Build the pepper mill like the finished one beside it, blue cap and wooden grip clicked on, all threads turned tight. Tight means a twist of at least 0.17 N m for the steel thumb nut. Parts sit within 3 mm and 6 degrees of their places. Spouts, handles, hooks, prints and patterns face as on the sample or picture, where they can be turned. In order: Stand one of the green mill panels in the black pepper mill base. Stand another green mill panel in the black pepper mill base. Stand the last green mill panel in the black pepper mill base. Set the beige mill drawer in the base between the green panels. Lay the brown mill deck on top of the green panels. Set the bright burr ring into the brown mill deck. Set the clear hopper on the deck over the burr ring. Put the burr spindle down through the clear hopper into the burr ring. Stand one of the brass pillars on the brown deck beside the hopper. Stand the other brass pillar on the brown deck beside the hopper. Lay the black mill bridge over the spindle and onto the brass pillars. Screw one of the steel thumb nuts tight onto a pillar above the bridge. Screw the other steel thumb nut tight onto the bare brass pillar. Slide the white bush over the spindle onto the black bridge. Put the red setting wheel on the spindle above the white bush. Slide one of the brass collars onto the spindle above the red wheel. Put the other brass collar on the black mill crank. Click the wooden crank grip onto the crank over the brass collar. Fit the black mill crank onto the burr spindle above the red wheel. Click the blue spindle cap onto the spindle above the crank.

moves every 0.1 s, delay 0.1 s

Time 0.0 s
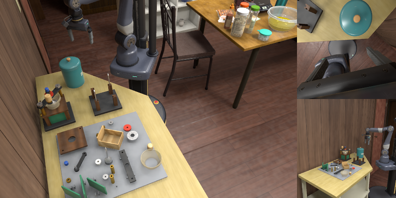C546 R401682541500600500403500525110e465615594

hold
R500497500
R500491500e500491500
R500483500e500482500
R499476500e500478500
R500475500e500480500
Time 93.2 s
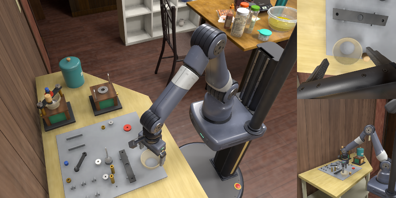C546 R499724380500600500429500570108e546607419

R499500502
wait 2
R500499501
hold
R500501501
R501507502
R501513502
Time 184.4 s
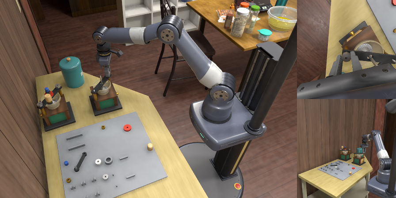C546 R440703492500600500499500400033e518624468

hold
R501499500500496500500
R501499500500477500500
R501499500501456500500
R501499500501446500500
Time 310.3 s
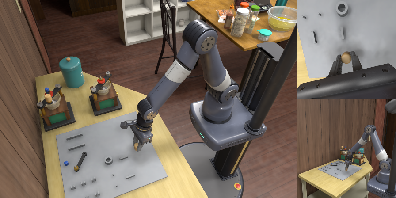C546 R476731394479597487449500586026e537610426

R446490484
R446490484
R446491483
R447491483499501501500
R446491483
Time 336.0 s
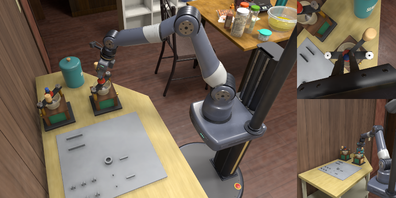C546 R433693477462592506516501599016e533610458

R501511501
R501513501
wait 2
R501509500
R501506500500500499500
R501503500
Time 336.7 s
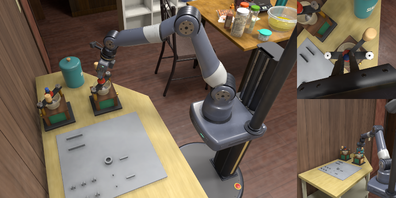C546 R433693477461592506516501599016e533610458

R501500500499500500511
hold
R500499500
hold
R501499500
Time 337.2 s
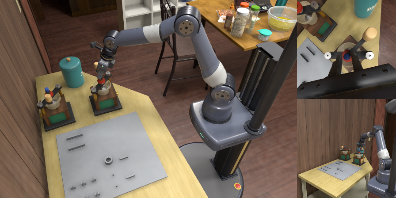C546 R433693477461592505516501599027e533610458

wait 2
R501487500
R504474500500500500540
R518466499500500500540
R533465497500500500540
R545471496500500500532
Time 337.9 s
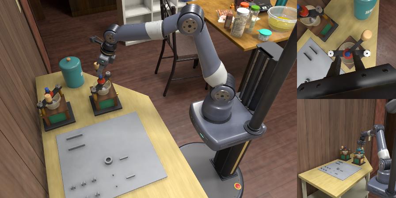C546 R438682476461592505516501599042e543604456

R548480496
R541488497
R528493499
R515496500
hold
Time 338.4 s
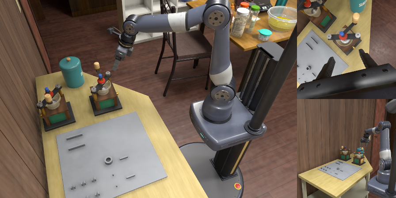C546 R458674475461592505516501599070e560598453

hold
hold
hold
hold
R498506505499494503520
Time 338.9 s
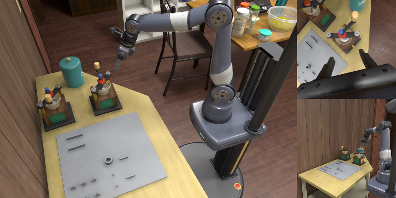C546 R458674475461592505516501599070e560598453

R496513511498488505500
R495518517498484508500
R494521520498482510500
R493522522498481512500
R493523522498480513500
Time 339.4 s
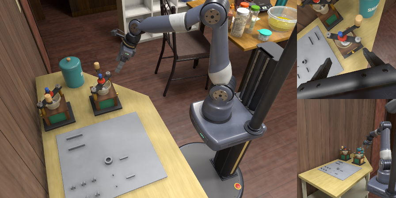C546 R455684483449585488486506599090e555600459

R493522522499481514500
R494521520500483514500
R495517517501486512500
R496512512501490509500
R498506506501495505500
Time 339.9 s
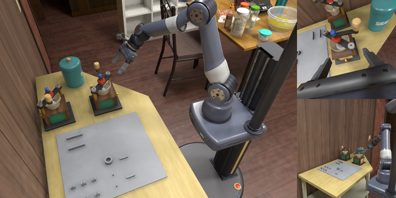C546 R451694493437572470458501591090e547605471

R500501502500498502500
R501499500
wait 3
R500499499
R500500498
hold
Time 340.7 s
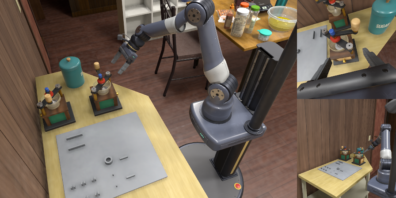C546 R451694493436571469456500590090e546606472

hold
R501499500
hold
R504496501
R509491504
R514484506
R518480508
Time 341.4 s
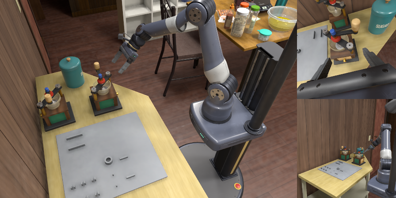C546 R454692494436571469457500590090e550604471

R519480509
R515484507
R509490504
R504495501
hold
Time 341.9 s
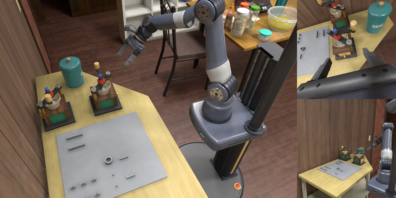C546 R461684498436571469457500590090e556602469

hold
hold
hold
R500500500
hold
R500500501
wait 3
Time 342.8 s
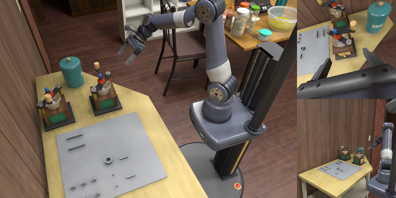C546 R461684498436571469456500590090e555602469

hold
hold
hold
hold
hold
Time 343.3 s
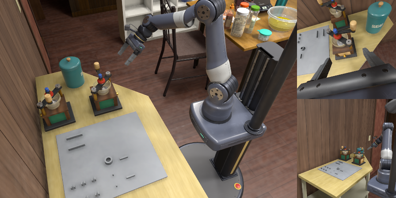C546 R461684498436571469456500590090e555602469

hold
hold
hold
hold
hold
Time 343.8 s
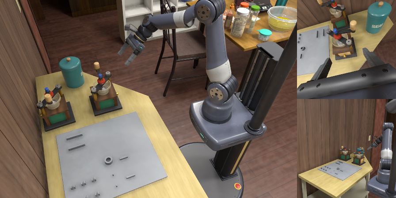C546 R461684498436571469457500590090e555602469

done
